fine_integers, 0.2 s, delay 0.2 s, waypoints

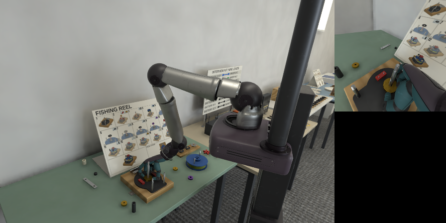R 434 56 34, -3 44 -90, 100 6 0, 27, tips 17 19 106, 17 75 108, 7 46 62, -10 43 56, -22 42 51. Base. Camera 17 857 732, 36 -86 -35, -91 -41 6
43392,5601,3414,-19033,-20230,-4329,2651,1687,1859,10642,1653,7464,10755,652,4556,6248,-984,4334,5571,-2154,4162,5067,0,0,0

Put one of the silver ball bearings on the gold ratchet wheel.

43398,5638,4148,-19083,-20178,-4370,2181,1615,2126,10615,1648,7323,10759,653,4335,7397,-984,4034,6571,-2154,3862,5967,-26,29,1
